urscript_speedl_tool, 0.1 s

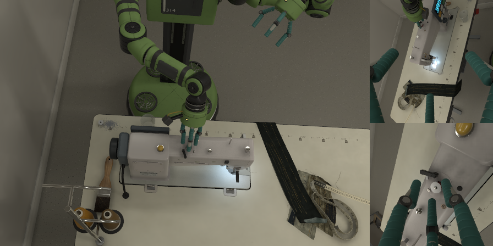R 95 1160 474, -6 86 -51, -82 25 52, 37. L 323 938 762, -56 62 -55, -57 19 80, 102. Camera 1411, 6 90 43, 100 -7 0

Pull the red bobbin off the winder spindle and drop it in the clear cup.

speedl(in_tool([-0.011, 0.003, 0.033, 0.00, 0.00, 0.00]), a=5) # right
rq_move(163) # right
speedl(in_tool([0.000, 0.000, 0.000, 0.00, 0.00, 0.00]), a=5) # left
rq_move(0) # left
